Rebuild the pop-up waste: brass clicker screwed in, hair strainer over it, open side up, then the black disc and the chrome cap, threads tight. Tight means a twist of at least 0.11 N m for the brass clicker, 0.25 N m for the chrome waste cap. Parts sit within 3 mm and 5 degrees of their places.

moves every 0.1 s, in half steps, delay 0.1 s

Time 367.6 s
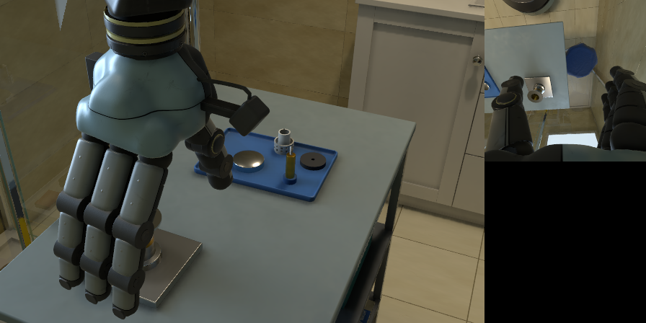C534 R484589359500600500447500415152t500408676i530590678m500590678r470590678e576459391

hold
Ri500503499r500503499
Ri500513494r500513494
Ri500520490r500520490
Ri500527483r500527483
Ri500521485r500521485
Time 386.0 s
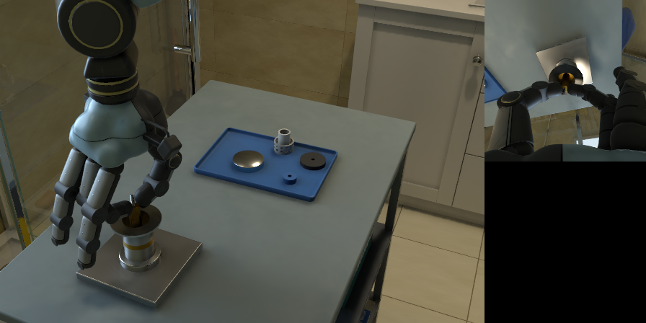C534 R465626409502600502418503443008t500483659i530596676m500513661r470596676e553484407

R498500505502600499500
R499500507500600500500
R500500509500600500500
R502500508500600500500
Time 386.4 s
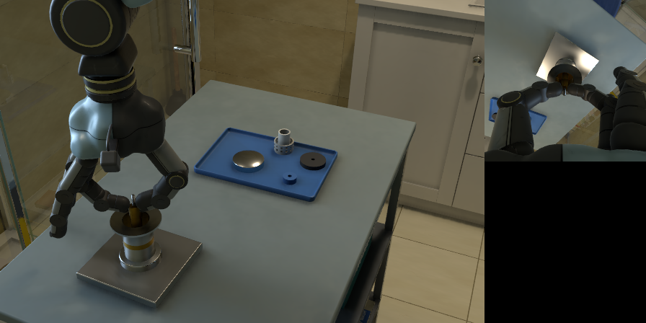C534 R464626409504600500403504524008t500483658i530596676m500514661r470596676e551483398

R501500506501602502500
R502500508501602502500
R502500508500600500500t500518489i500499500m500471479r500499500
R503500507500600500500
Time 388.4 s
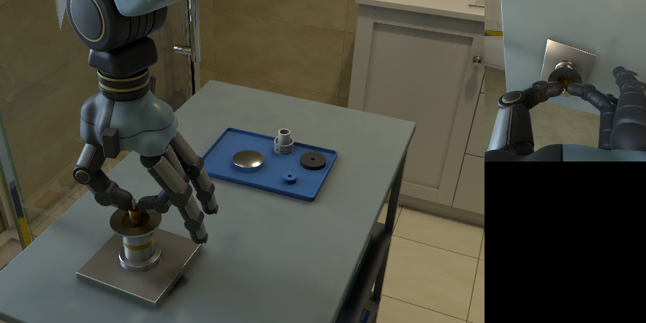C534 R465626409497600500598503481009t500483659i530594676m500515662r470594676e545489358

R499502503500500500500t500497500
Rt500497500m500501499
Rt500494500i500506497m500505499r500506497
Rt500494499i500516491m500509498r500516491
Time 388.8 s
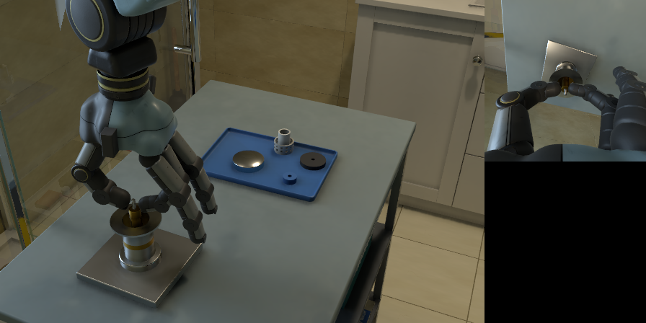C534 R465626409497600500598503481014t500479659i530596676m500516661r470596676e545489358

R501500502500480500500t500496499i500517491m500506499r500517491
R501500502500450500500i500516490r500516490
R501500502500426500500t500500499i500513491r500513491
R501498502500412500500i500512491m500499500r500512491
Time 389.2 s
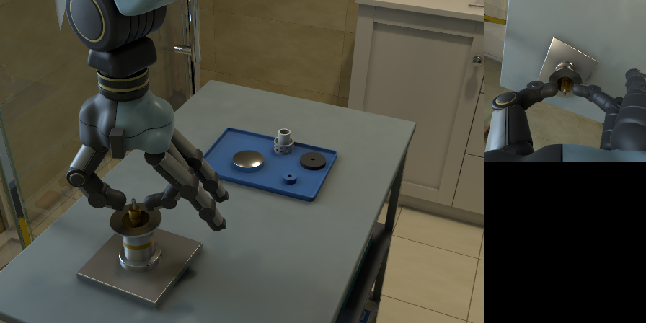C534 R465626409497600499599503513023t500476658i530616664m500522660r470616664e546487363

R500498500499406498500
R501498502499404498500i500504496r500504496
R499500503499404498500
R499498503497402499500i500502498r500502498
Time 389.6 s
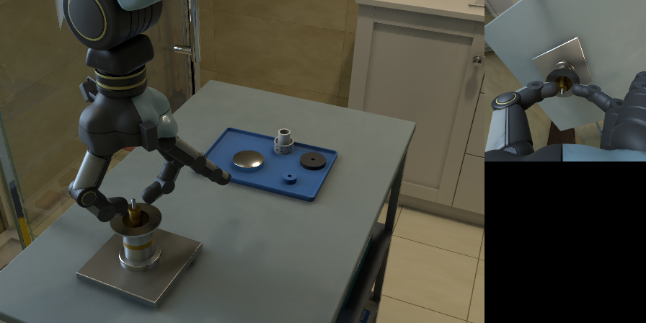C534 R465626410499600498566502575022t500476657i530621660m500521660r470621660e547485373

R498500501497400499500
R498500501498400501500
R499500498498400501500
R500500500499400498500
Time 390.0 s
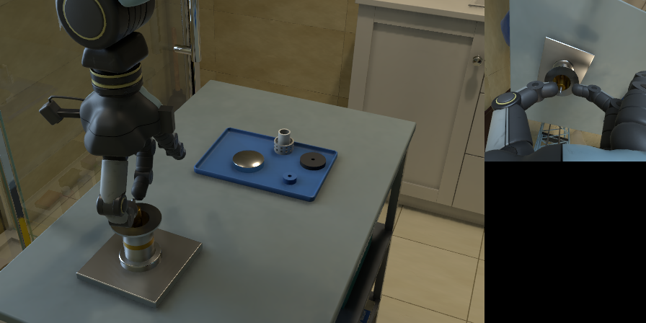C534 R465626410502600497488503599022t500476657i530623659m500521660r470623659e548483383

R498500501499400498500
R497500499499400498500
R497498499497400499500
R499498498497400499500
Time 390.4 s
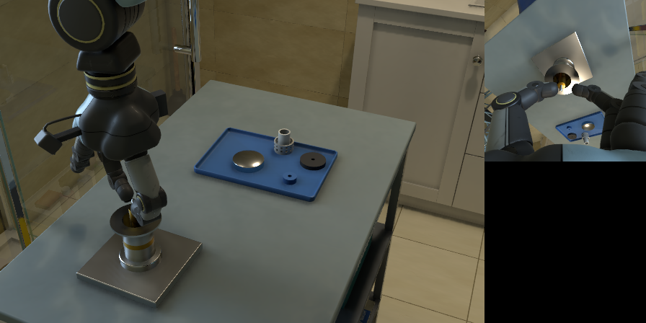C534 R464626410504600499429503571022t500476657i530623658m500521660r470623658e549484391

R500500500497400499500
R501500497497400499500
R501500497499402498500
R501500497499402498500
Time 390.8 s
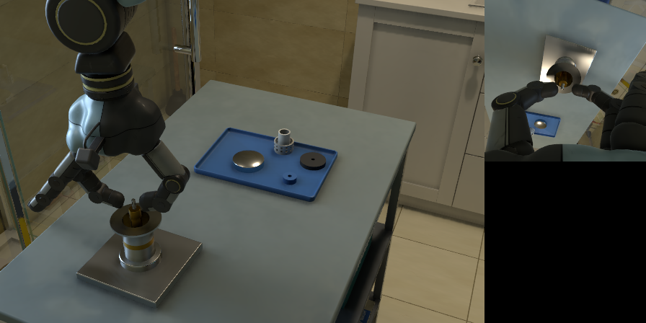C534 R464626409505600501400505503022t500476657i530623658m500521660r470623658e551484399

R501500497497400499500
R502500499497400499500
R502500499497400499500
R501500497497400499500
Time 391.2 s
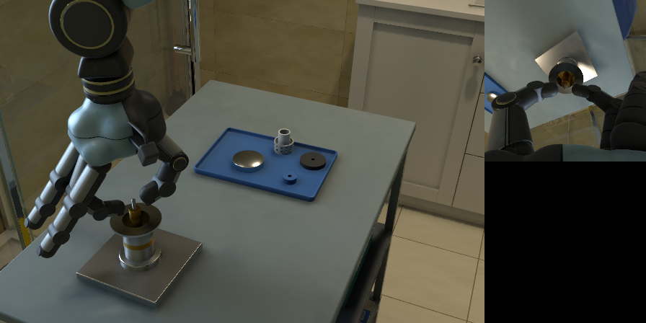C534 R464626409504600503432505427022t500476657i530623658m500521660r470623658e552485407

R502500499497402499500
R503498501497406499500
R502498499497406499500
R502500499497404499500
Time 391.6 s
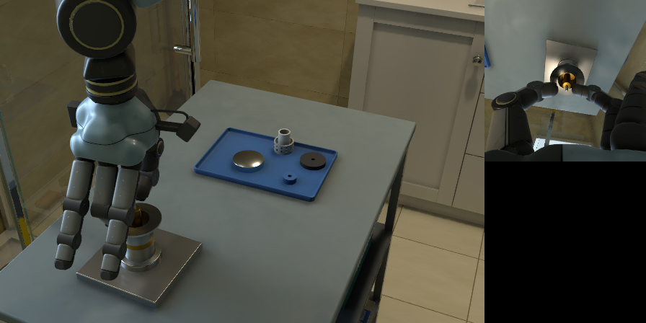C534 R465625409502600504497504400022t500476657i530623658m500521660r470623658e555486416

R503502501497404499500
R503500501497406499500
R501500502497406499500
R501500502497408499500
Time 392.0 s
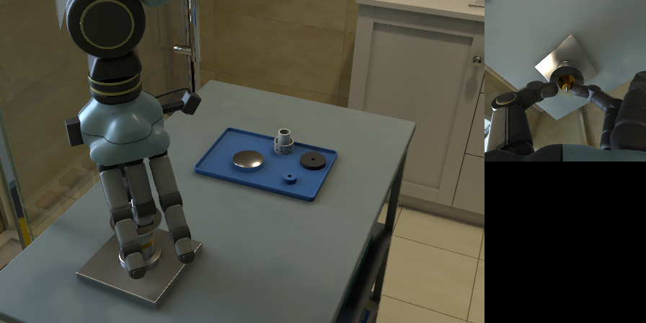C534 R465625409501600503563502422022t500476657i530623658m500521660r470623658e557490426

R501500502497408499500
R503500501497408499500
R503500501497414499500
R501500502497426499500e510528541
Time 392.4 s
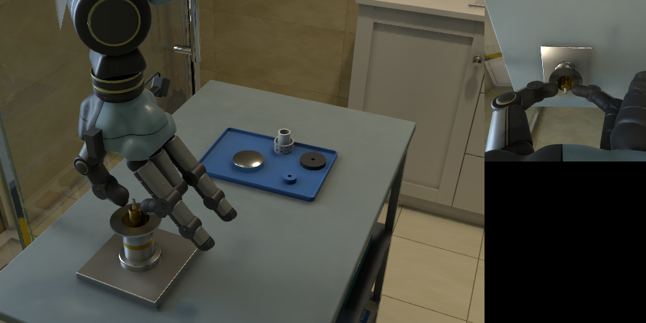C534 R465625409500600501597500477022t500476657i530623658m500521660r470623658e559494435

R500500500497444499500t500502500i500502498m500498500r500502498
R500502500497466499500t500505500m500495500
R500500500498484501500m500495500
Rt500504500i500502498m500495500r500502498
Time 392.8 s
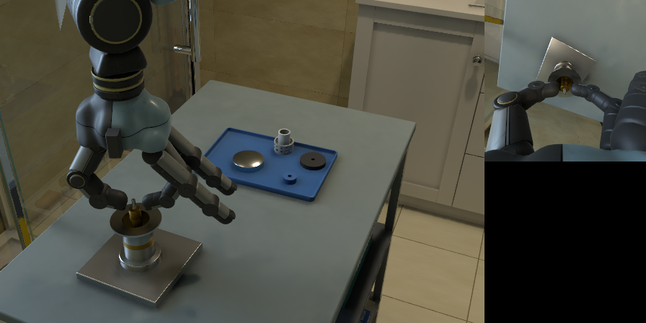C534 R465626409500600500600500500014t500480657i530623659m500517660r470623659e560498440

R500500500500500500500t500503500m500495500
Rt500503500m500495500
R500500500t500504500m500495500
Rt500504500m500500499
R500500500500510500500t500500499m500497498
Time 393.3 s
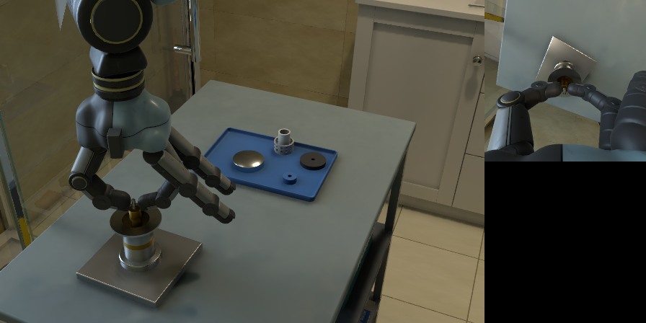C534 R465625409500600500600500500008t500482658i530622660m500514661r470622660e560498440

R500500500500536500500t500507495i500500499m500486491r500500499
R500500500500564500500t500512492i500497503m500477485r500497503
R499500498500582500500t500516490i500493505m500472481r500493505
R497498499500590500500i500493505r500493505
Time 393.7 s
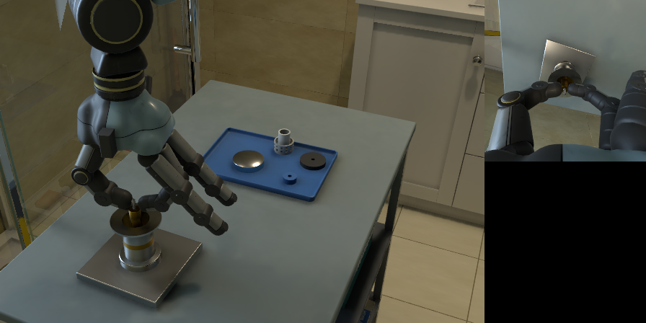C534 R466626409500600500592500460008t500483658i530617664m500514660r470617664e560495435

R497500497500594500500i500492506m500471481r500492506
R495500498502596499500i500492505r500492505
R493500499502596499500i500492505r500492505
R492500502501596502500
